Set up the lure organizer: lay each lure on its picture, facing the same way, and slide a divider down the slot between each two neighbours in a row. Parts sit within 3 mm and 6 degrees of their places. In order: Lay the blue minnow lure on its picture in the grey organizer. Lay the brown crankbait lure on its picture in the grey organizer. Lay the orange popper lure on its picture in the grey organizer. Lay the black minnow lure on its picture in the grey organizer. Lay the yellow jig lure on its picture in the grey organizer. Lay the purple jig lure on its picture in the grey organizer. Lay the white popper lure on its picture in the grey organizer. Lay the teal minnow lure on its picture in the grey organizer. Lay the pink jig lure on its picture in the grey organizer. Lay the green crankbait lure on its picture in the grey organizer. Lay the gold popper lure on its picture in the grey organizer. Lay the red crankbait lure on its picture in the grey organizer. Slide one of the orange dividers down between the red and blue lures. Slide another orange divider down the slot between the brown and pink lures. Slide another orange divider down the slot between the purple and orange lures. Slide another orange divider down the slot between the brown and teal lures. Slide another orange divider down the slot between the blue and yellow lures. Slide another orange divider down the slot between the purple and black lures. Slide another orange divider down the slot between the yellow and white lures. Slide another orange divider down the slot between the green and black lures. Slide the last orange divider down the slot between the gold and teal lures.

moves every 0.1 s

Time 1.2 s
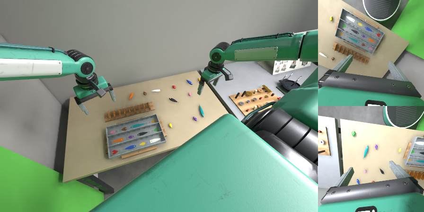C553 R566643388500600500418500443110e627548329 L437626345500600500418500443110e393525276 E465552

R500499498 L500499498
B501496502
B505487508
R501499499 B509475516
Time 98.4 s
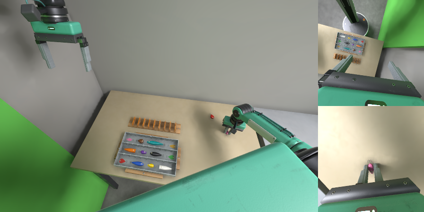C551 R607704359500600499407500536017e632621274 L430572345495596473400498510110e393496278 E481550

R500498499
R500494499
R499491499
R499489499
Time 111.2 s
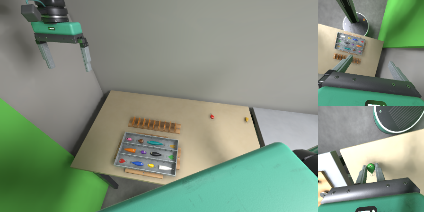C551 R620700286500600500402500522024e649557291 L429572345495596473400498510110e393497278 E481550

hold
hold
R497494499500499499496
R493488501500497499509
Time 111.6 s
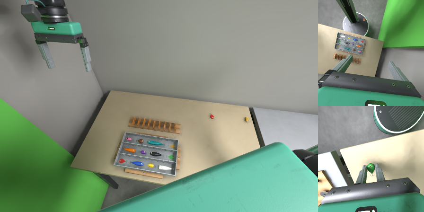C551 R619698286500600500402500521024e649556292 L429572345495596473401498510110e393497278 E481550

R484482506500493500500
R473482510500488500500
R459487516500481500500
R449494520500476500500
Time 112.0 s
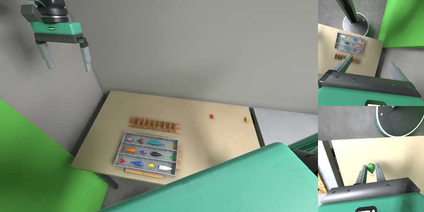C551 R605693292501600500400501499025e647554295 L429572345495596473400498510110e393496278 E481550

R445497521500474501500e516545460
R444498520500473501500e515566443
R441499521501472501500e504581447
R436499521501471501500e488588465
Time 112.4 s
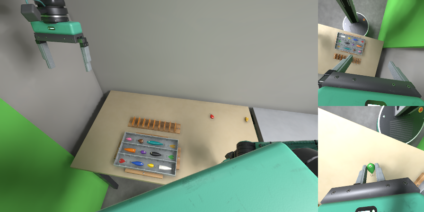C551 R581692302500600500408500460025e652579276 L430572345495596473401498510110e393496278 E481550

R436499521500471500500e475584486
R435499522500470499500
R437499521500471500500
R437499519501471500500
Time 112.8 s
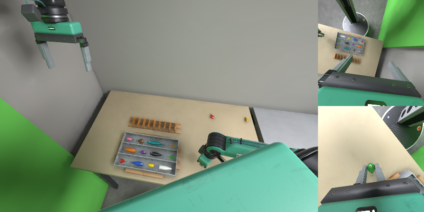C551 R554692311500600499433499425025e639612275 L430572345495596473400498510110e394497278 E481550

R437499518501471500500
R438499516500471500500
R442499514500474500500
R448499513500477500500
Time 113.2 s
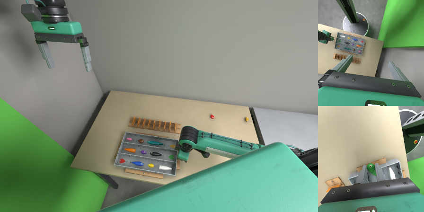C551 R526692319501600499472499404025e613633290 L430572345495596473401498510110e394496278 E481550

R461504509500483500500
R474510505501489500500
R486515501501494501500
R495516499
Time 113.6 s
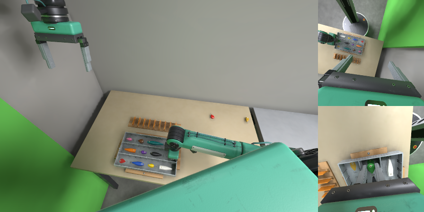C551 R519697321501600499483500401025e606637292 L430572345495596473400498510110e394496278 E481550

R500515499
R501511500500500500500
R500507500
R499503499
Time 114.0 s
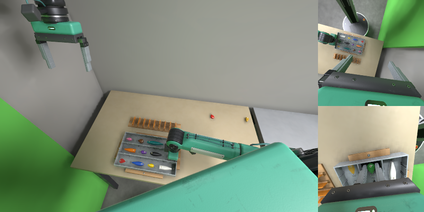C551 R519702321501600499483500401025e606637292 L430572345495596473400498510110e394496278 E481550

hold
hold
hold
hold
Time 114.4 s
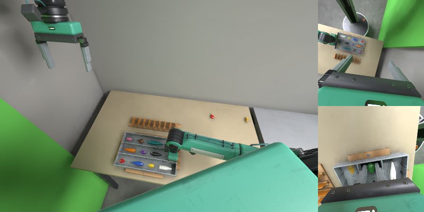C551 R519702321501600499483500401025e605638292 L430572345495596473400498510110e394496278 E481550

hold
hold
R501502499
R501503499
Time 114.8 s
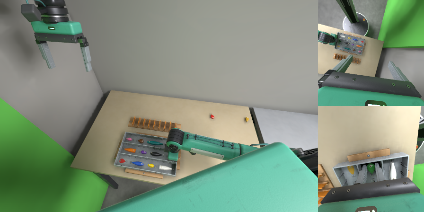C551 R519703321501600499483500401025e606638291 L430572345495596473400498510110e394496278 E481550

R500503499
R500501499500499500510
R500500499500499500506
hold
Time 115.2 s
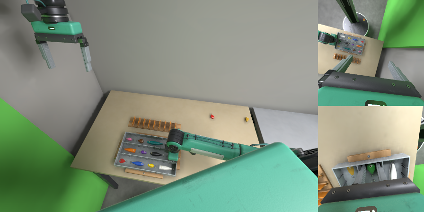C551 R519703321501600499484499401031e606638291 L430572345495596473400498510110e394496278 E481550

hold
R499498499
R499493499
R500487499
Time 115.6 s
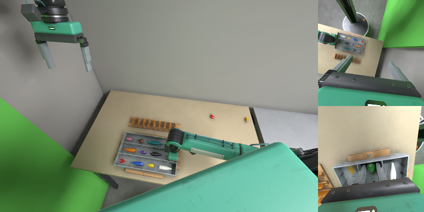C551 R519702321501600499484499401031e606637292 L430572345495596473400498510110e394496278 E481550

R502480500
R504477501
R511481505501497500500
R520489509500494500500
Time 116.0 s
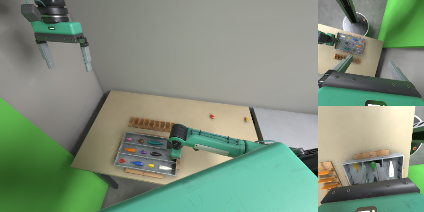C551 R522694323501600500487500401031e609635293 L430572345495596473400498510110e394496278 E481550

R533495515500491500500
R545498521500488500508
R553499525500485500500
R556499527500484500500
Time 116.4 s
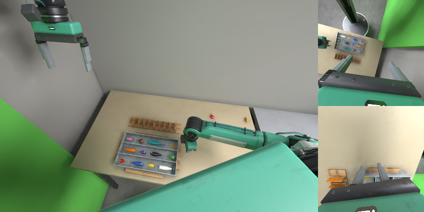C551 R542693332501600500506500400039e622622295 L430572345495596473400498510110e394496278 E481550

R557499527500484500500
R558499527500484500500
R557499527500484500500
R557499527500484500500
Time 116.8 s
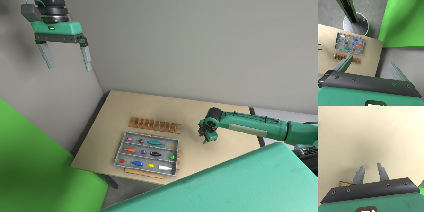C551 R570693346501600499532499405039e638601294 L430572345495596473400498510110e393496278 E481550

R558499528500484500500
R558499528500484500500
R558499527501484500500
R558499527501484500500
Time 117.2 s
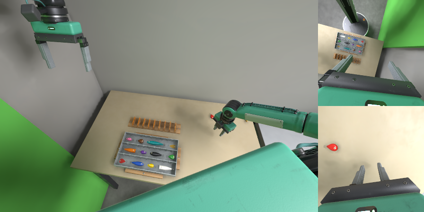C551 R592693356500600500551499414039e642592294 L430572345495596473400498510110e393496277 E481550

R559499528500484500500
R558499528500483500500
R558498528501483499500
R557499527501484499500
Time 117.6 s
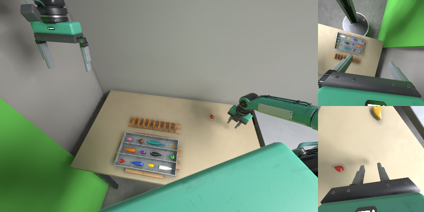C551 R617693368501600500570499429039e643588294 L429572345495596473400498510110e393496277 E481550

R557500527500484499500
R556501526500484500500
R550505523500485500500
R542509520501487499500
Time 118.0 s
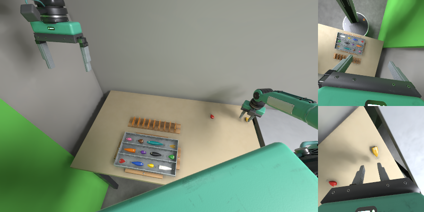C551 R640695379500600499584500446039e639593297 L429572345495596473401498510110e393496277 E481550

R530510514501491499500
R519508508500494499500
R509505503
R502502501
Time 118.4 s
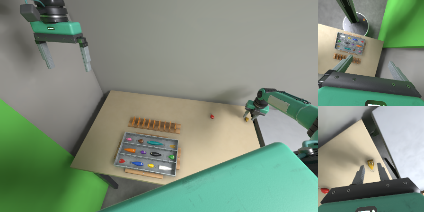C551 R648699383501600499588499452039e634599302 L429572345495596473401498510110e393496277 E481550

hold
hold
hold
hold
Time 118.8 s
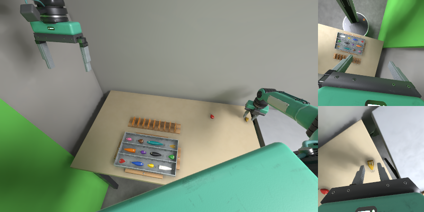C551 R648699383501600499588499452039e634599302 L429572345495596473400498510110e393496277 E481550

R500502499501498500500
R500506499501496500500
R499509499
R500509499501499500500
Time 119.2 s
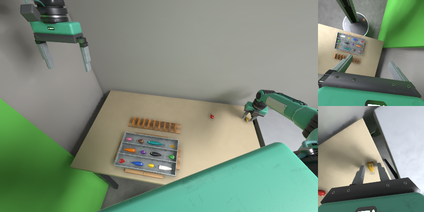C551 R648702383501600500589499455039e632601303 L429572345495596473400498510110e393496277 E481550

R500506499
R499503499
hold
hold
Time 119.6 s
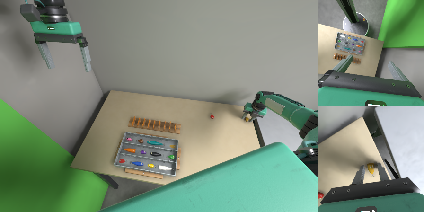C551 R648704383501600501589500455039e631603303 L429572345495596473401498510110e393496277 E481550

R500498498500500500480
hold
hold
hold
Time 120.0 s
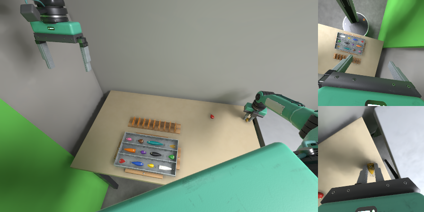C551 R648704383501600500589500455020e631603303 L429572345495596473400498510110e393496277 E481550

R499498499
R499494499
R499490498
R500489498
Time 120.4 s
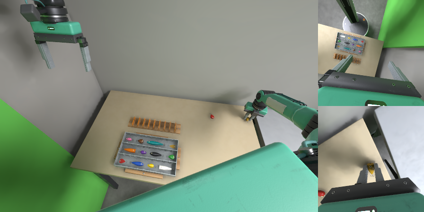C551 R648702383501600500589500455020e632602303 L429572345495596473400498510110e393496277 E481550

R500490498
R499493499
R500495499
hold
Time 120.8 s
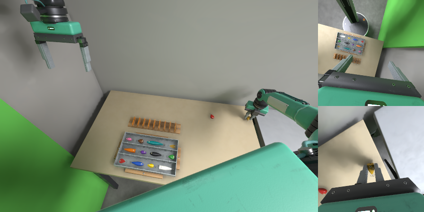C551 R648700383501600500589500455020e633600302 L429572345495596473400498510110e393496277 E481550

hold
hold
R496493497
R492487496500501500500
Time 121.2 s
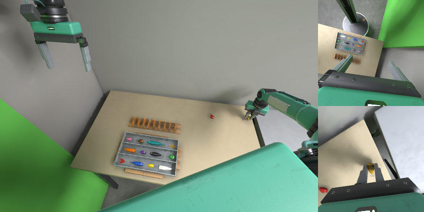C551 R647698383501600500589500455020e634599301 L429572345495596473400498510110e393496277 E481550

R483482493500505500500
R472481488500508500500
R458486482500512500500
R448492479500515500500
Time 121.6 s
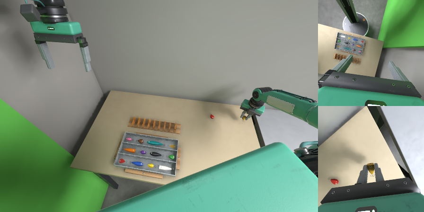C551 R634692378501600501582499443020e640592297 L429572345495596473400498510110e393496277 E481550

R441497477500517500500
R438498476500518500500e502497499
R437499475500518501500
R438498476500518501500
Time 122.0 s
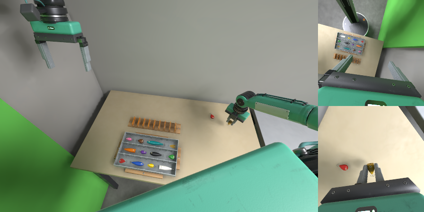C551 R608692369501600501565500424020e642589295 L429572345495596473400498510110e393496277 E481550

R438499475499518500500
R438499475499518500500
R438499476500518501500
R438498476500518501500
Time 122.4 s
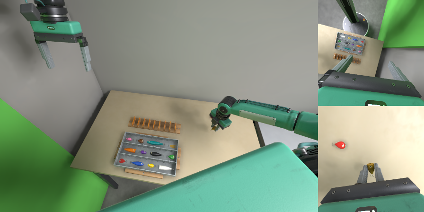C551 R581692359501600500543500410020e639596296 L430572345495596473401498510110e393496277 E481550

R438499475500518500500
R437499476500518500500
R437499476500518500500
R438498476500518500500
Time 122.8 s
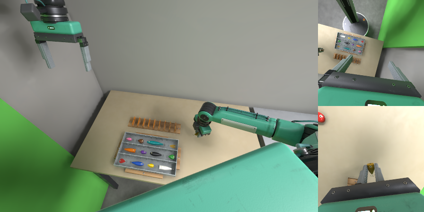C551 R554692349501600500518500402020e630610299 L430572345495596473400498510110e393496277 E481550

R438499476500518500500
R439499476500517500500
R444499478499516500500
R453500482500514500500
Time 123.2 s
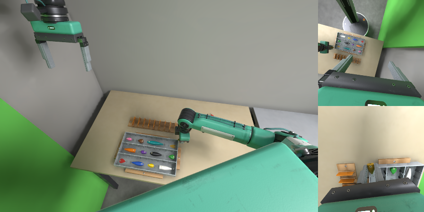C551 R530692340501600499493499400020e615625301 L430572345495596473400498510110e394496277 E481550

R466506486500510500500
R478511490500506500500
R489515494
R496517498
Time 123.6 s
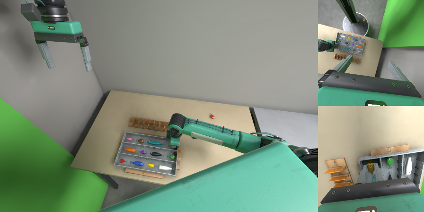C551 R522697337501600499485500401020e606633300 L430572345495596473400498510110e394496277 E481550

R500515499
R500511499
R500507499
R500503499
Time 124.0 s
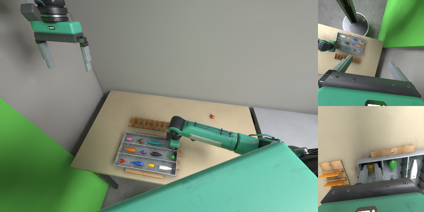C551 R522702337501600499485500401020e605634299 L430572345495596473400498510110e394496277 E481550

hold
hold
hold
hold
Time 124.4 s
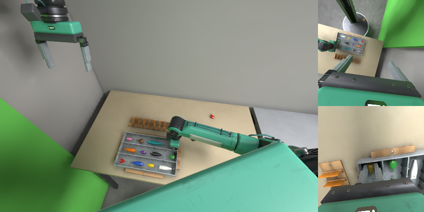C551 R522702337501600499485500401020e605634299 L430572345495596473400498510110e394496277 E481550

R500499499500501500500
hold
hold
R500501498
